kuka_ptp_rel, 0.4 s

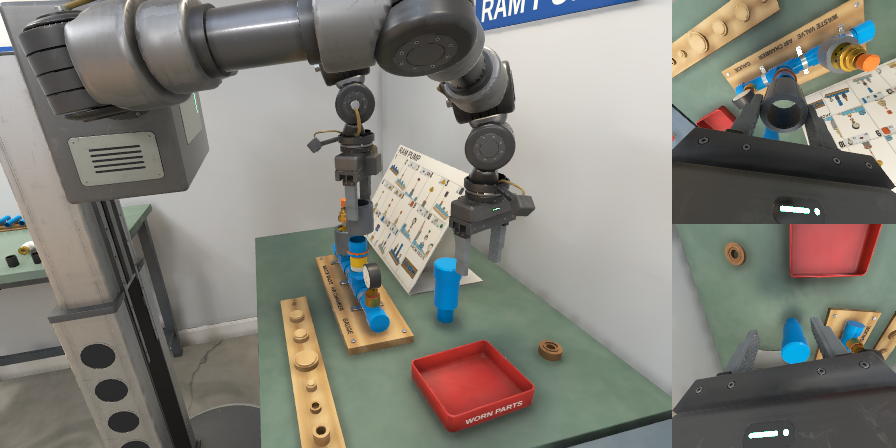R joints 98 23 -122 77 -63 13 38, 606 -258 162, 0 0 -100, -96 -29 0, 71. L joints 103 -14 -108 89 -69 13 156, 436 -87 227, 0 0 -100, 62 79 0, 57. Torso joints 826. Base. Camera 252 -779 491, 17 91 -38, 97 -21 -6

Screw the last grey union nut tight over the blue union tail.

L: PTP_REL {A1 -2.21, A2 0.01, A3 -1.18, A4 0.37, A5 0.68, A6 -2.27, A7 0.24}
L: GRIP(51.2)
